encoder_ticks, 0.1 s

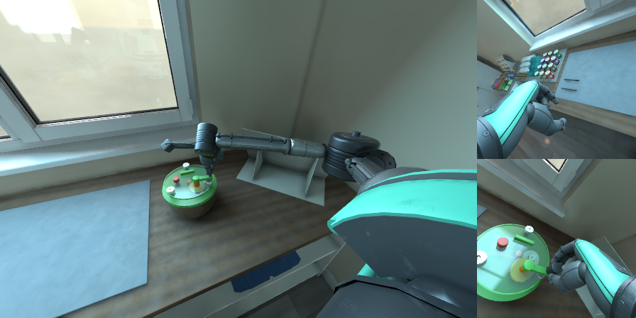R joints 68 53 -72 108 37 -88 81, 533 -241 203, 2 -4 -100, 87 -49 3, 15, tips 15 30 124, 23 63 125, 6 58 125, -10 43 56, -22 42 51. L joints 10 57 26 128 47 -110 40, 389 428 352, 0 -1 -100, -86 -51 1, 21, tips 15 -22 125, 15 -72 125, 7 -43 75, -10 -40 66, -22 -39 60. Torso joints 322. Base. Head -35 35. Camera 96 -50 612, 64 -47 -61, -57 -82 3
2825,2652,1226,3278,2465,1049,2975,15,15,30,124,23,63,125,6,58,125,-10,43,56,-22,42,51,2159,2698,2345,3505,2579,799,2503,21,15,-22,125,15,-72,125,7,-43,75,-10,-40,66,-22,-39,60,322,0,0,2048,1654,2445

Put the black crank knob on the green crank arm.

2819,2651,1223,3276,2459,1053,2978,0,16,45,119,22,55,123,6,51,122,-10,43,56,-21,41,51,2160,2698,2344,3504,2579,799,2503,20,15,-22,125,15,-71,125,7,-43,75,-10,-40,66,-21,-39,60,322,0,0,2048,1654,2445
